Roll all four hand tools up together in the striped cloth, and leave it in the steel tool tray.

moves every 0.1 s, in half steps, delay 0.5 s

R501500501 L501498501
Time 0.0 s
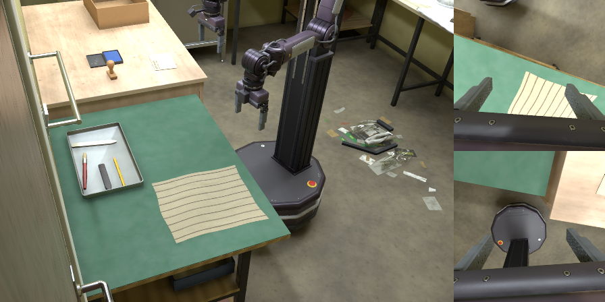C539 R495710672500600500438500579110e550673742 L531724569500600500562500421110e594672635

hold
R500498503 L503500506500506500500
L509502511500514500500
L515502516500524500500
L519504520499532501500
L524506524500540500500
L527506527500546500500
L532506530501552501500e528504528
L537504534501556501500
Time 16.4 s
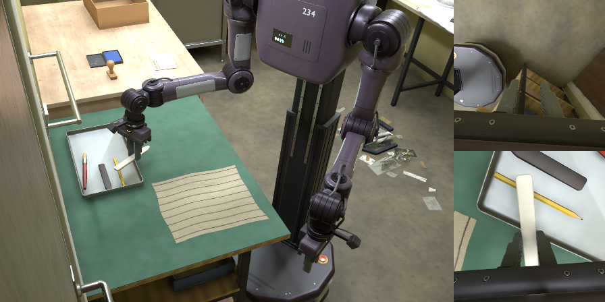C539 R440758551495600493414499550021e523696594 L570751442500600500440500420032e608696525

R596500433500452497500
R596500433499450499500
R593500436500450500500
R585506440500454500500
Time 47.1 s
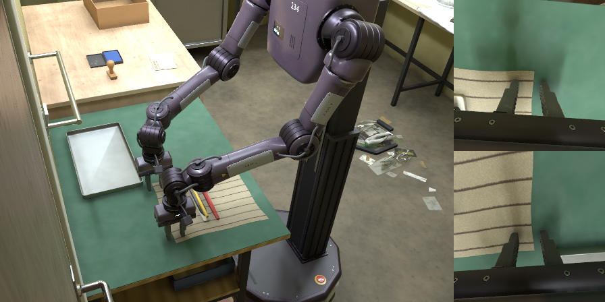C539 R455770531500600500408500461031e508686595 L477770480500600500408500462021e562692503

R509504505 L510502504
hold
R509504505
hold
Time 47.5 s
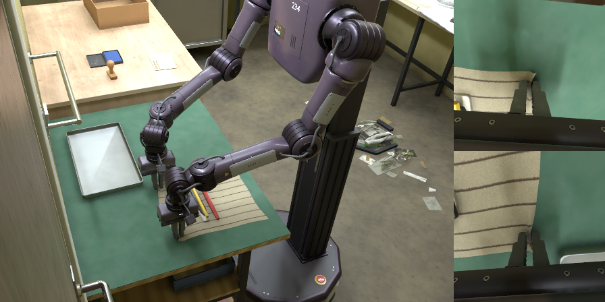C539 R458770532500600500408500461002e510687597 L479770480500600500408500461002e563692504

hold
hold
hold
R519480509 L519476506
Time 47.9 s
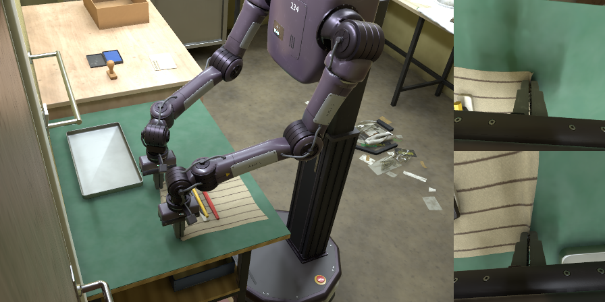C539 R458770532499600500408499461002e511688598 L479770481500600500408500461002e564693504

R533454514 L532452513
R539442517 L540442518
R546448518 L546448521
R553456522 L555454523
R561464526 L563462526
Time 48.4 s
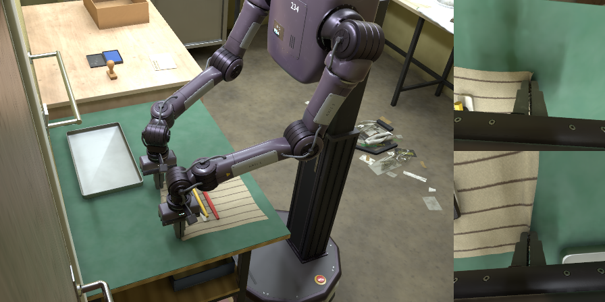C539 R459770532499600500408499461002e513689599 L480770481500600500408500461002e567693505

R568478530 L569478528
R568494530 L569496531
R564512528 L565514530
R556526524 L558526526
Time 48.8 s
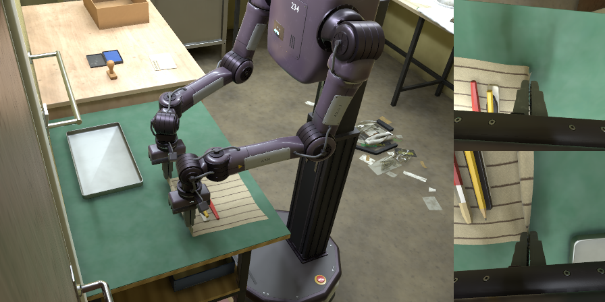C539 R468758536499600500408499461002e525694603 L489758485500600500408500461002e579696508

R540536518 L540534518
R526540513 L527542512
R520542508 L522544509
R516540506500502500508 L519542509500500500508
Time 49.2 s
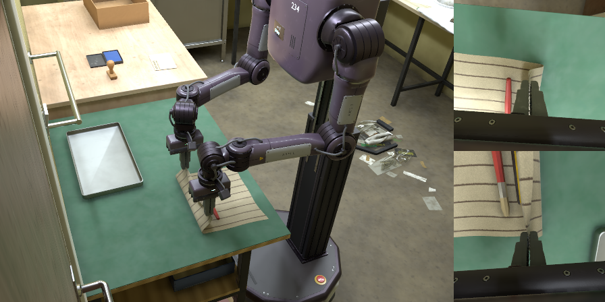C539 R483755542499600500408499461002e538696610 L504755491500600500408500461002e594696512

R513524507 L516526506
R510506504499500499517 L510508504499500501517
R510500504 L507500504
R510500504500500500507 L510498504
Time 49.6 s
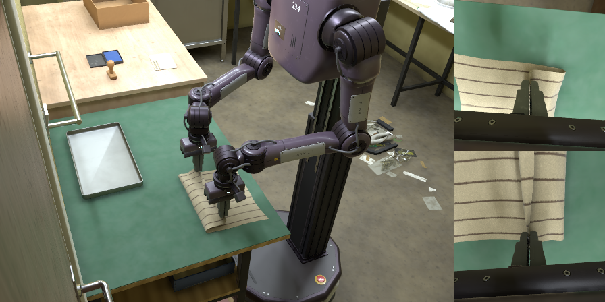C539 R491763546499600500408500461002e537696618 L512763494500600500408500461002e600695513

R522498512 L522496509
R536490517 L535490515
R542470517 L540470518
R543454518500500500506 L545454519500500500507
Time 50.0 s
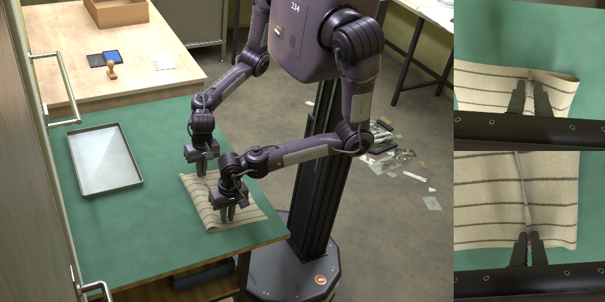C539 R493768546500600500408500462019e536696620 L515768496500600500408500461019e602695513

R561464526 L561464526
R579482535500500500506 L581482533501500499513
R589494539 L592494538
R587500536 L587498539
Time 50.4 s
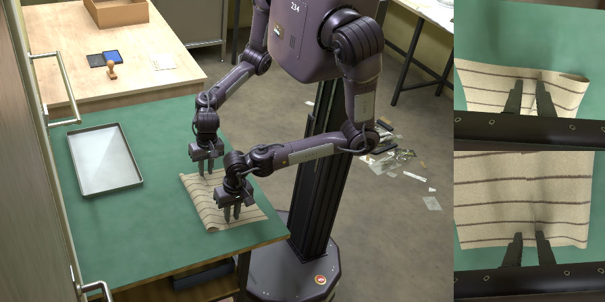C539 R498767548500600500408500462020e539696623 L519767497500600500408500461019e607694514

R555502523 L553500525
R517500508
L499500499500500500500
L499500499
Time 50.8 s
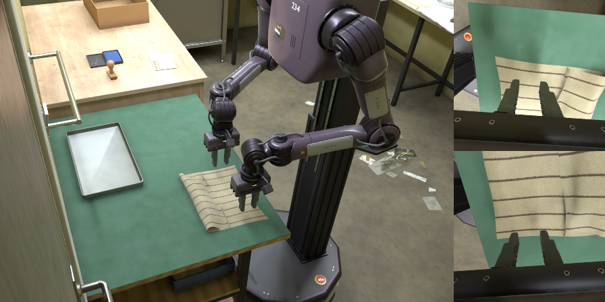C539 R514760555500600500408500462032e549693636 L536760504500600500408500461032e626685515

hold
hold
hold
R503500500 L503500500
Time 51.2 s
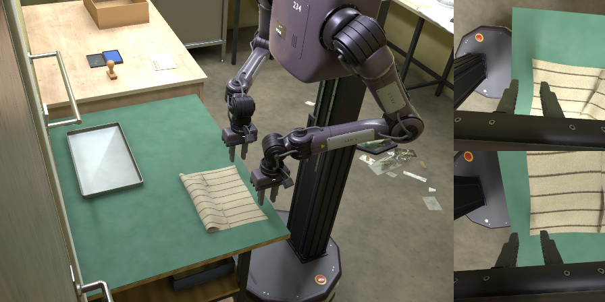C539 R523760559500600500408500462032e548691641 L545760508500600500408500461032e632681513

L503500500
hold
R501498501
hold
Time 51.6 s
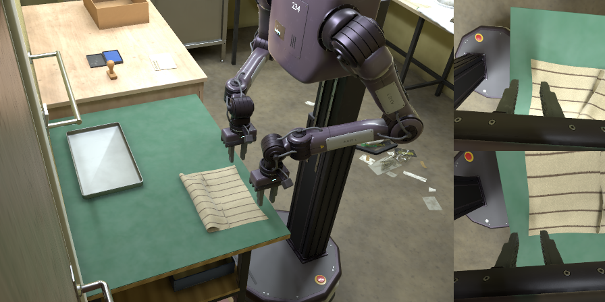C539 R523760559500600500408500462032e548691641 L545760508500600500408500461032e632681513

hold
R497528497 L494526497e486510515
R493554496 L486552495e472518518
R492550500 L487550496e475516510
R496534502 L494534497e487508502
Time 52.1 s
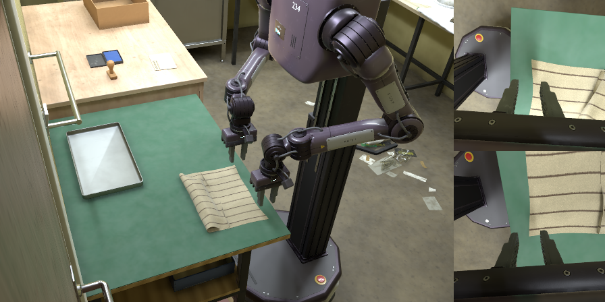C539 R523760559500600500408500462032e548691641 L545760508500600500408500461032e632681513

R501518501 L501518499
hold
hold
hold
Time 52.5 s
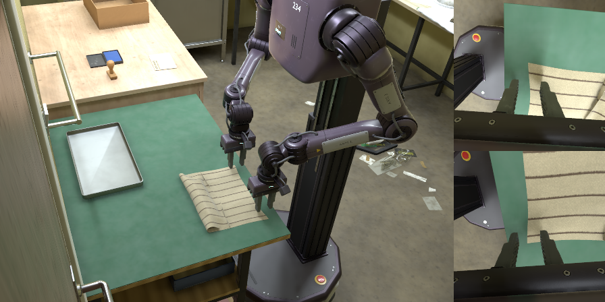C539 R522768558500600500408500462032e541691641 L543768507500600500408500461032e628684516

R501504501501498499494 L500502500500500500494
R499504499501500499485 L499502499500500500485
R497504497500500500500 L494502497
R493504496500500500480 L493502496501500499480
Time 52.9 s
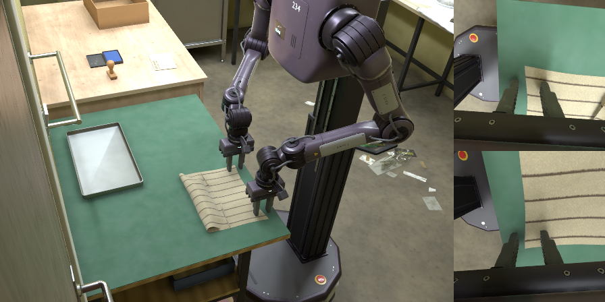C539 R521770558499600500408499462032e539691641 L543770507500600500408500461032e627684516

R496504499 L494502497
R496504499500500497495 L496502499500500500495
R491504498 L493502496
R493504499500500500500 L493502496
hold
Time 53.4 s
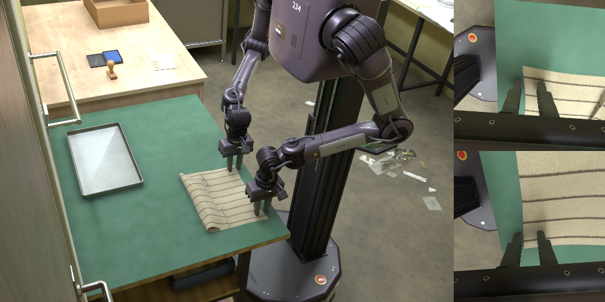C539 R520770558499600500408499461011e539691640 L541770506499600500408499461011e626685516

hold
hold
R496504499
R491500498 L493498496
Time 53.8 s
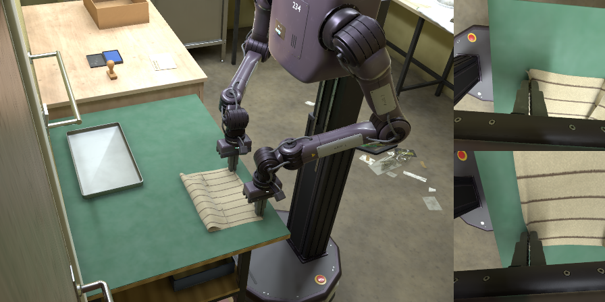C539 R519770557500600500408500461002e540692639 L540770506500600500408500461002e625686516

R477478490 L478476491
R463450485 L465452485
R455440481 L455442481
R449446478 L449446478
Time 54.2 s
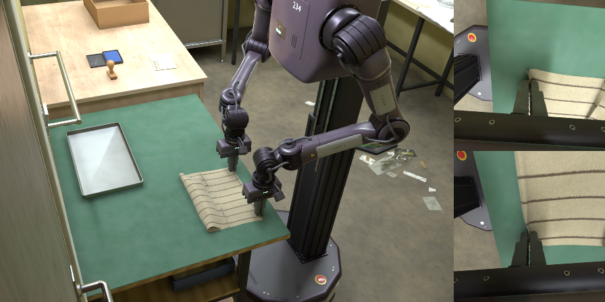C539 R519770557500600500408500461002e540692638 L540770506500600500408500461002e625686516

R437452474 L439452474
R425458469 L427458471
R419466467 L421468468
R416472467 L419476467
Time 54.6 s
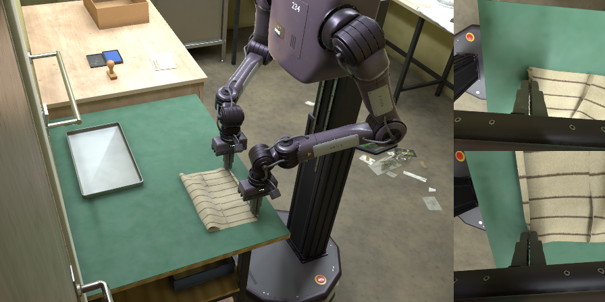C539 R513763555500600500408500461002e546694632 L534763503500600500408500461002e621688516

R416482467 L419484467
R419494467 L419494467
R427512471 L427512471
R437530474 L438528473
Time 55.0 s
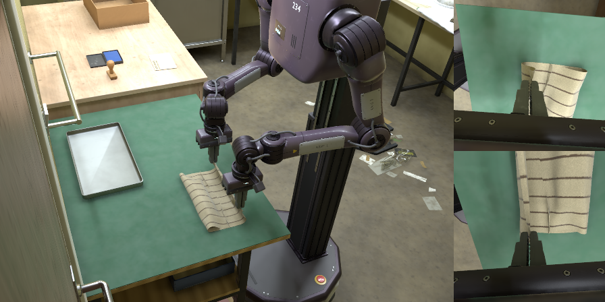C539 R498753548500600500408500461002e548696614 L519753497499600500408500461002e605694514

R454548482 L457546482
R471560487 L473558488
R487564496 L488562495
R497558503499500501508 L497556500499500501508
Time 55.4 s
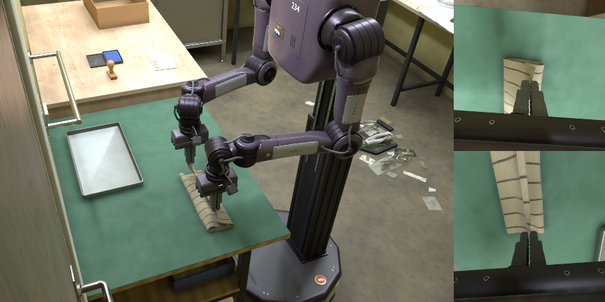C539 R479751540500600500408500461002e534695603 L501751489500600500408500461002e587696511

R500536503 L500532500
R500510500499500501517 L499508499500500500517
R499498499 L499500499500500500500
R497494500500500500520 L497494500500500500520
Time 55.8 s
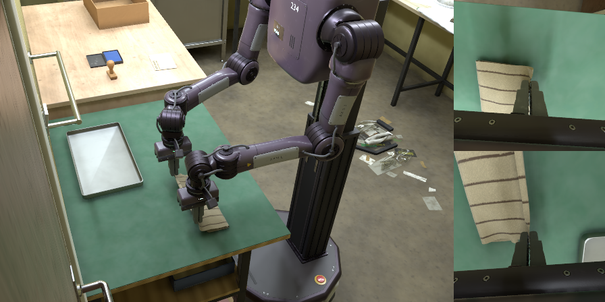C539 R469763536500600501408501461002e521693603 L491763485500600500408500461002e578696508

R496476499 L496476499
R497456497500500500507 L496456499499500501527
R504452501 L504450501
R516458509500500500517 L517458505500500500540
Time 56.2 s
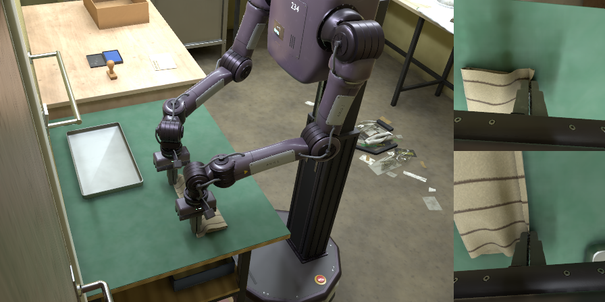C539 R469769536500600500408500461006e519692604 L491769485500600500408500461002e577696508

R530474514 L530474511501500499526
R540490518500500500521 L539488517500500500530
R545498522 L546496518
R546498523500500500522 L548498519500500500522
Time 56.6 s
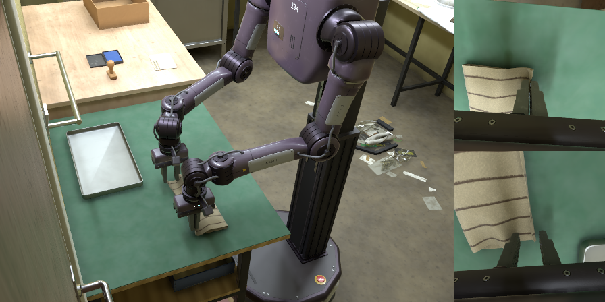C539 R468763535500600500408500461029e522693603 L490763485500600500408500461013e578696508

R546498523 L546498518
R543498521 L542498517
R527500512 L526500510
R509500505 L510500504
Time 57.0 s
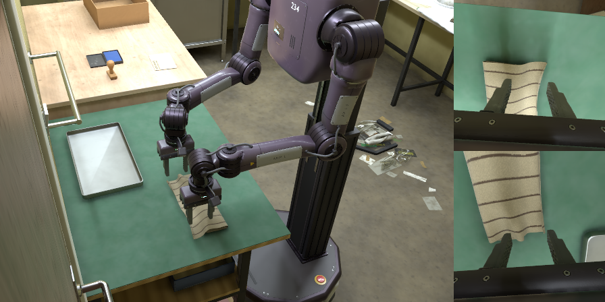C539 R475758539500600500408500461064e530695606 L497758487500600500408500461065e586696510

hold
hold
hold
hold
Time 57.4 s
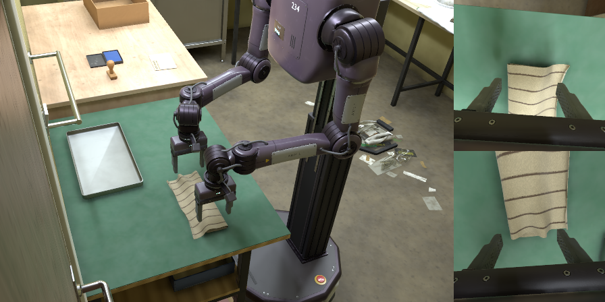C539 R484758543500600500408500461082e537696611 L506758491499600500408500461082e595696512

R504498498 L504498498 B500499499
R508500491500498500500 L510500492500498500500 B501498497
R511500485500496500500 L516500488500496500500 B502496493
R512500478500496500500 L522498482500496500500 B502494489
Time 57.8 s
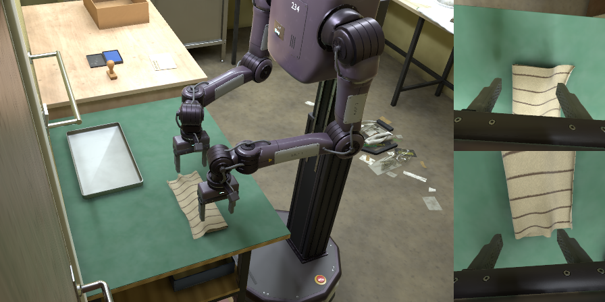C539 R484758543500600500408500461082e537696611 L506758491500600500408500461082e595696512

R516498471500496500500 L527498476500494500500 B503492486
R523498466500494500500 L533498473500494500500 B503490484
R527498462500492500500 L537500469499494499500 B504489482
R526498456499492501500 L541498464499492499500 B504488480
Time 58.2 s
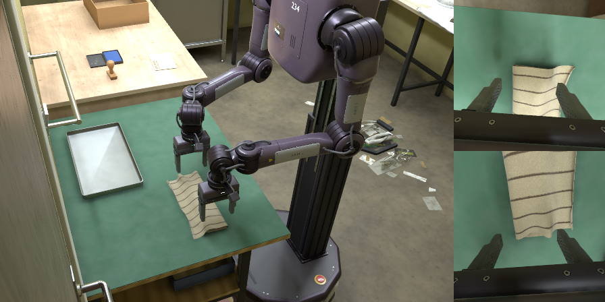C539 R485758543500600500408500461082e536696611 L507758490500600500408500461082e594696513

R526500456500492500500 L544498461500490500500 B504488479
R526500456499492499500 L542498463500492500500 B504487479
R528498458499492499500 L544500464500492500500 B505488479
R527498459500492500500 L540500466499492501500 B504489480
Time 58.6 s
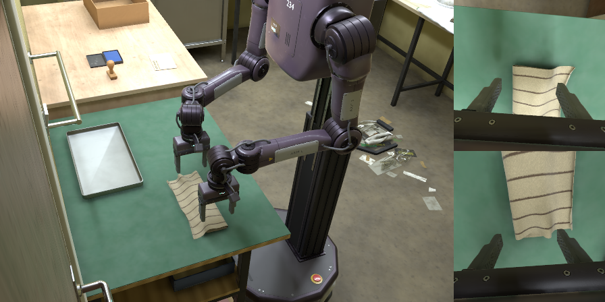C539 R485758543500600501408500461082e533696614 L507758490500600500408500461082e593695518

R524498462499492501500 L535500467499494499500 B504489482
R523498466499494501500 L531498472499494499500 B503490485
R516498474500494500500 L527498479500494500500 B503493487
R512498481 L521498484500496500500 B502495490
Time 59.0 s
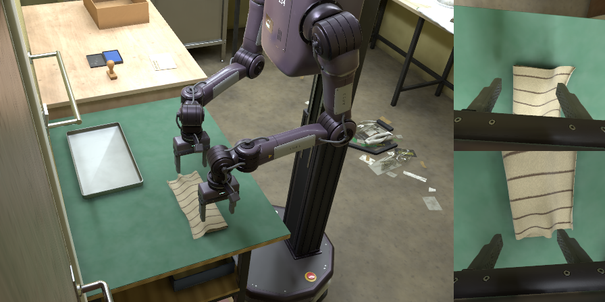C539 R484758543500600500408500461082e529695617 L507758491500600500408500461082e589694527

R511498488500498500500 L512498490 B501496494
R505498494 L507500495
hold
hold
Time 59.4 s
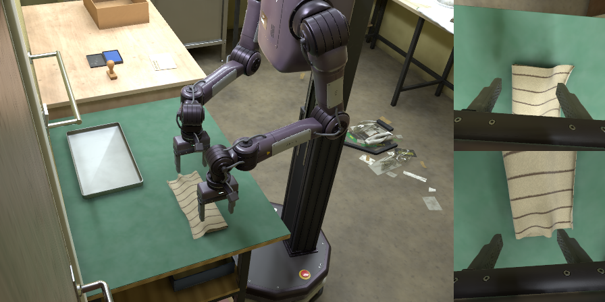C539 R484758543500600500408500461082e527694619 L506758491500600500408500461082e586693533

hold
hold
hold
R497514503 L497514503
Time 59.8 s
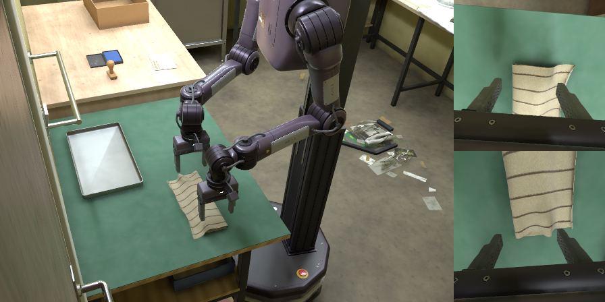C539 R484758544500600500408500461082e526694619 L507758491500600500408500462082e585693534

R492532503 L494530503500500500503
R492536503 L493534502
R494534503 L496534502
R499534501 L500534503
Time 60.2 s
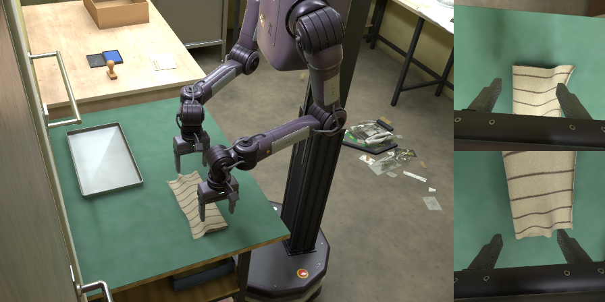C539 R484758543500600500408500461082e526694619 L507758491500600500408500462082e585693534

R501532501 L501530501
R501518501 L501516501499500501500
hold
hold
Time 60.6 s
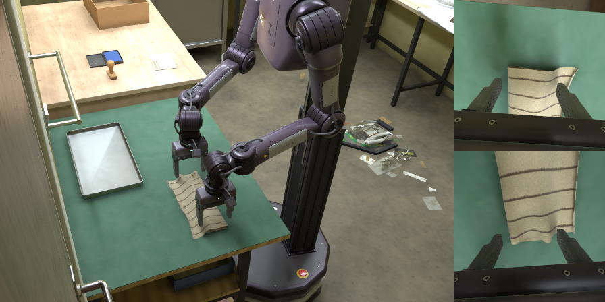C539 R483764543500600500408500461082e523693619 L505764491500600500408501462082e584694532

R502498504500500500460 L500498503500500500460
R502500504500500500460 L500500503500500500460
R501500501500500500460 L501498501500500500460
L501498501
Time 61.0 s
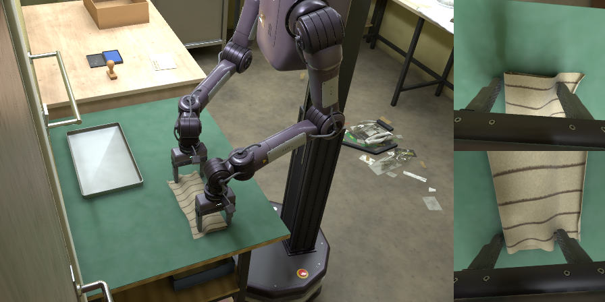C539 R482770543500600500408500461082e520692619 L505770491500600500408500461085e584694531

R501498501500500500460 L503498503500500500460
R501498501500500500490 L502498504500500500490
R503498503499500499490 L500498503500500500490
R501498501499500499490 L501498501500500500490
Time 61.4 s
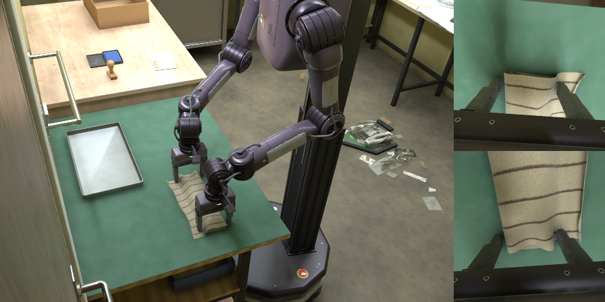C539 R482770544500600500408500461069e520692620 L505770491500600500408500461077e584694531

R500500503500500500490 L501498501500500500490
R500498503499500501490 L501500501500500500490
R501498501499500501490 L501500501499500501460
R501500501500500500490 L501498501499500501490
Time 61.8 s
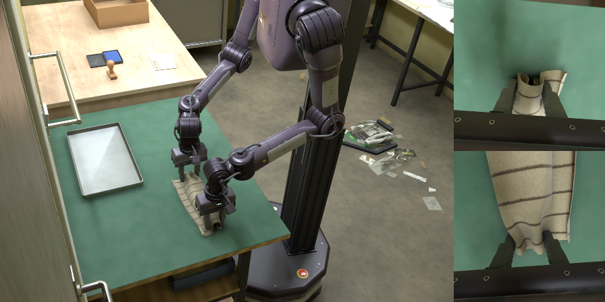C539 R483770543500600500408500461029e520692619 L505770491500600500408500461037e584694531

R501498501500500500490 L501498501500500500490
R501498501500500500490 L501498501500500500490
R502500504500500500490 L500498503500500500490
R500498503500500500490 L500498503500500500490
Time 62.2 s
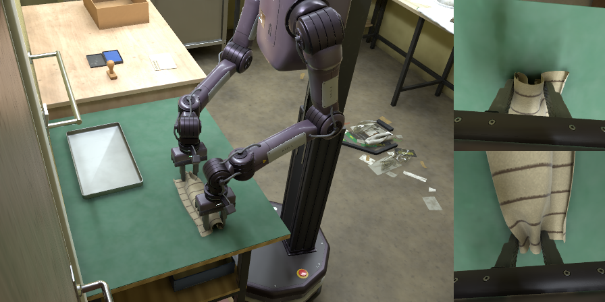C539 R483770544500600500408500461027e520693620 L505770491500600500408500461030e584694531

R501498501 L501498501500500500490
L501498501500500500491
L501498501500500500490
R501500501500500500494 L501500501500500500490
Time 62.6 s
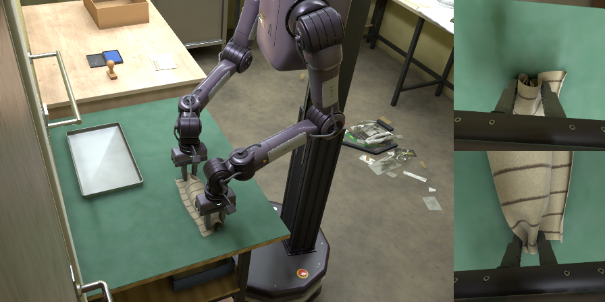C539 R483770543500600500408500461022e520693620 L505770491500600500408500461035e584694531

R500500503500500500494 L500500503500500500490
L501498501500500500492
L503498503500500500492
L503498503500500500492
